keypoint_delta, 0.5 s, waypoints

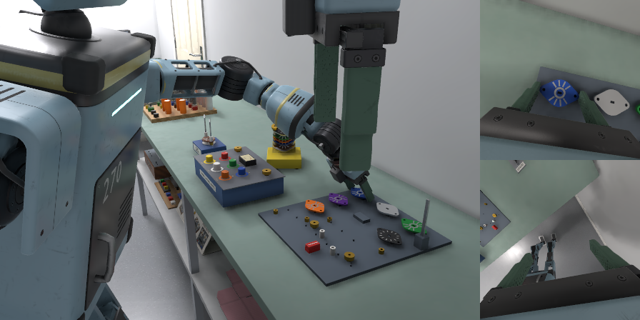R 78 106 326, 0 100 0, -2 0 -100, 110. L 314 519 1020, 46 87 19, 39 0 -92, 74. Base. Camera 547, -2 37 93, 100 4 0

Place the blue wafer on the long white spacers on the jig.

R500500500 L500480500498499504502499496 B500500500
